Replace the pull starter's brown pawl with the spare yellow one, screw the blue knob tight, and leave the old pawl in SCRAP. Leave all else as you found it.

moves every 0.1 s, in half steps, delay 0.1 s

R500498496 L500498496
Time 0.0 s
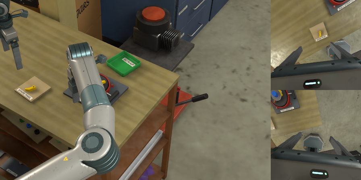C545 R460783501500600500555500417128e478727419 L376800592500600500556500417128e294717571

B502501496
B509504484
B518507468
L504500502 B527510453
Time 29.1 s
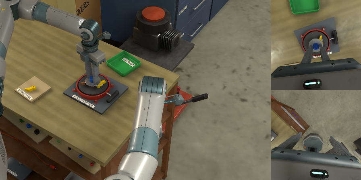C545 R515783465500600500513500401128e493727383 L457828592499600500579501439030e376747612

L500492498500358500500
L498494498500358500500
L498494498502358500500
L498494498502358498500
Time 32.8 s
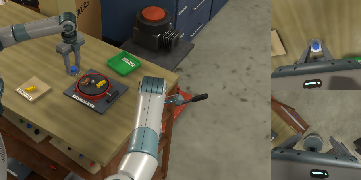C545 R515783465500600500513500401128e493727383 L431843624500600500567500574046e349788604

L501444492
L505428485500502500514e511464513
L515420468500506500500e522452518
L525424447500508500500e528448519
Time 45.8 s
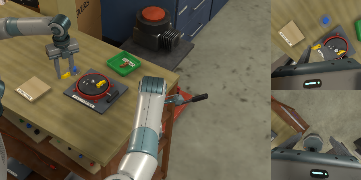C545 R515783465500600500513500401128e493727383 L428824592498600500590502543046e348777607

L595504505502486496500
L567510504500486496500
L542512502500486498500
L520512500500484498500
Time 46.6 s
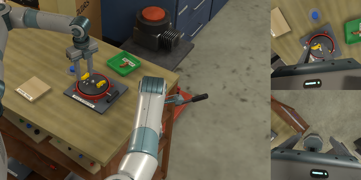C545 R515783465500600500513500401128e493727383 L448826594500600499581500559046e365762612

hold
hold
L498508498
L498516498
L498524498
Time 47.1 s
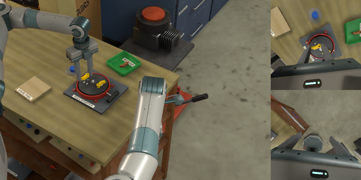C545 R515783465500600500513500401128e493727383 L448827594500600500581500559046e365762612

L498524498
L498520498
L498516498
L498514498
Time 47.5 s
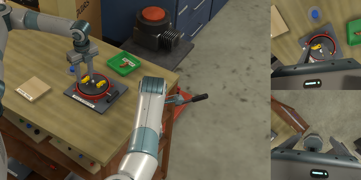C545 R515783465500600500513500401128e493727383 L448832594500600499581501559046e365762612

L498514498
L498514498
L500510498
hold
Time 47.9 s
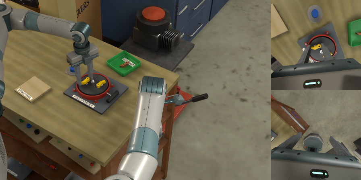C545 R514783465500600500513500401128e493727383 L448833594500600500581501559046e365763612

hold
hold
L500502498
L500490496500496500500
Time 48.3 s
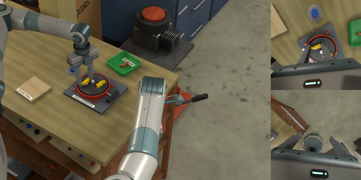C545 R515783465500600500513500401128e493727383 L448835594500600500581501559046e365762612

L500488496
L500488496502496500500
L500496498
L498502498
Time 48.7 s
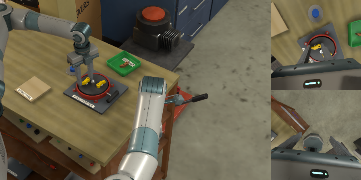C545 R515783465500600500513500401128e493727383 L448833593499600500580501561046e366762612

L498506498
L498506498
L498504498
hold
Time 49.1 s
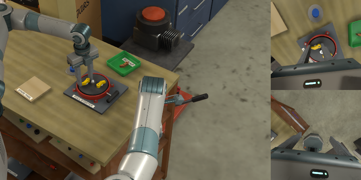C545 R515783465500600500513500401128e493727383 L448834593500600500579500561046e366762612

hold
L493498509500496500500
L486496523500494500500
L474490545500490500500
L460486568502488500500
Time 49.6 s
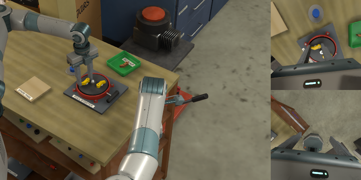C545 R515783465500600500512500401128e493727383 L448834594500600498579501562047e365763612

L449482593504488500500
L440478608506488501500
L439480612506488503500
L445490596504488502464
